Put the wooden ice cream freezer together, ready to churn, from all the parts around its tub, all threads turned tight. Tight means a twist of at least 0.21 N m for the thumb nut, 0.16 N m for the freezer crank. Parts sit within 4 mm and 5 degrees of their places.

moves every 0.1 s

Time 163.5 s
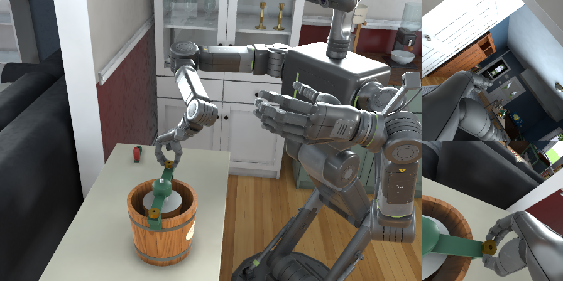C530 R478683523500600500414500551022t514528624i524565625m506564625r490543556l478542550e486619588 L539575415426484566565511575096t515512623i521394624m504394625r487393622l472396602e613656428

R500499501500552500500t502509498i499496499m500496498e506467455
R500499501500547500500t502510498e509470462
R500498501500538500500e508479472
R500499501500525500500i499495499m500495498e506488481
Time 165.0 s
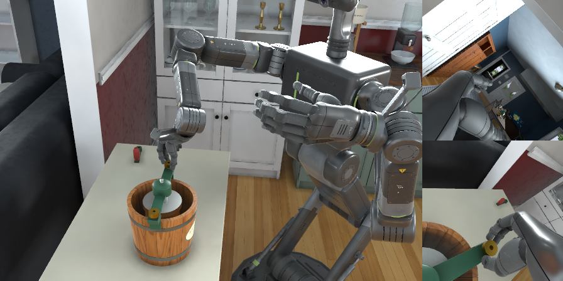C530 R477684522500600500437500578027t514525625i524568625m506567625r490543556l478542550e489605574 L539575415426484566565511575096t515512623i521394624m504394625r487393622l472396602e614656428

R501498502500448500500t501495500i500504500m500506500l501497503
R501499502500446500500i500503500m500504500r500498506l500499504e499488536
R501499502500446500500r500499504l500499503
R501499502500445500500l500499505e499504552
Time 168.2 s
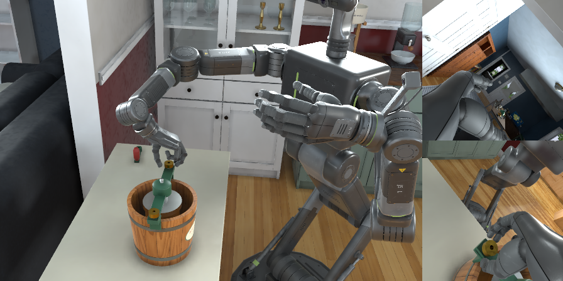C530 R477684523500600500596500527037t515520625i524573625m506573625r490541566l479539560e487621579 L539575416426484566565511575096t515512623i521394624m504394625r487393622l472396602e614657428

Rt500507499i500492500m500491500
R500499501t500506500i500490500m500490500
R500499501500501500500i500495500m500495500
Rt500503500i499500500m500501500
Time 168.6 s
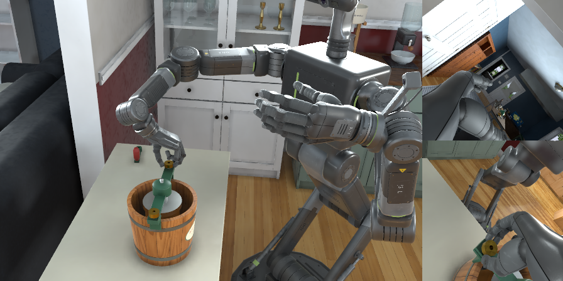C530 R477683523500600500597500526024t515526625i524565626m506566626r490541566l479539560e487621579 L539575416426484566565511575096t515512623i521394624m504394625r487393622l472396602e614657428

R499499501500503500500t500501499i499498499m500498499
R499499501500512500500t500505498i499496499m500495498r500500499l500500499
R500499501500523500500t501509498i499493499m500492498r500500497l500500497e498499517
R500499501499538501500t501509498i499492498m500491497
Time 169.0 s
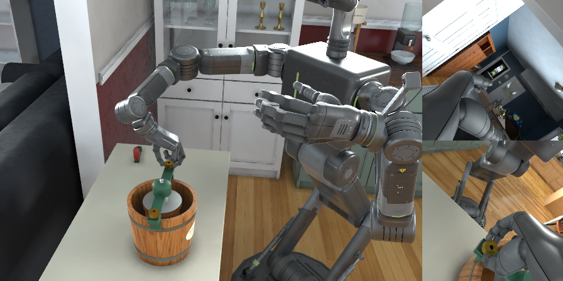C530 R477684523500600501600500505022t515528624i524565626m507566626r490541564l479539558e487621582 L539575416426484566565511575096t515512623i521394624m504394625r487393622l472396602e614657428

R500499501499549501500r500500497l501500497
R499499502499556500500r500500497e501497553
R499499502499557500500i499494498l501501498
R499499502499557500500r499500497l500500498
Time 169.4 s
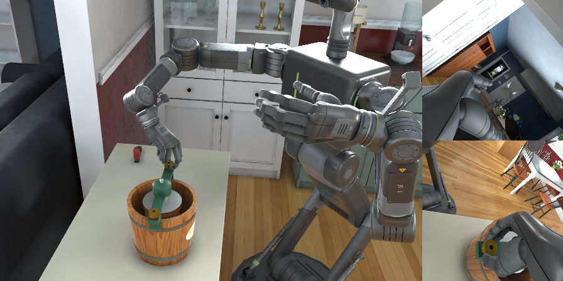C530 R477684523499600501576501435022t516528624i524565625m507566626r491541560l479540555e486620602 L539575416426484566565511575096t515512623i521394624m504394625r487393622l472396602e614657428

R499499502499557500500e510489547
R499499502499551500500t500508498r500501497l500500498
R499499501499545500500e509477525 Le500499500
R499499501499540501500
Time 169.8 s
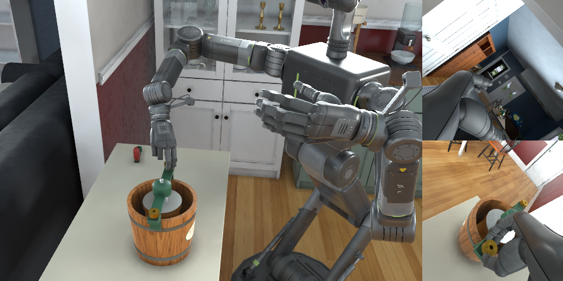C530 R478684523500600501525501403022t516528624i524565625m507566625r490541558l479540553e490614616 L539574416426484566565511575096t515512623i521394624m504394625r487393622l472396602e613657428

R499499502499536501500i499494499m499493498r499501498l500501499
R499499502499532500500
R500499502500530500500e502491501
R500499502500531500500t499509498r500501499l500501499e501505505
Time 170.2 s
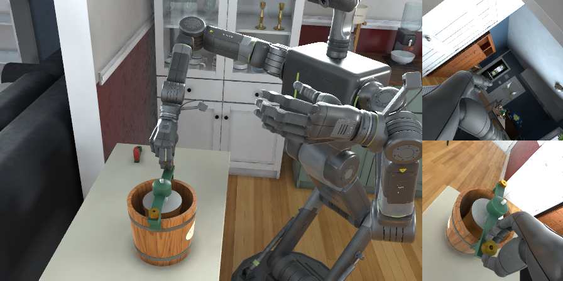C530 R478684523500600501474501403022t516528624i524564626m506565626r490542556l478541552e491607618 L539575415426484566565511575096t515512623i521394624m504394625r487393622l472396602e613657428

R500499502500534500500e499518505
R500499502500537500500t499508498i499495498
R500499502500541501500t500509498
R500499502500548501500
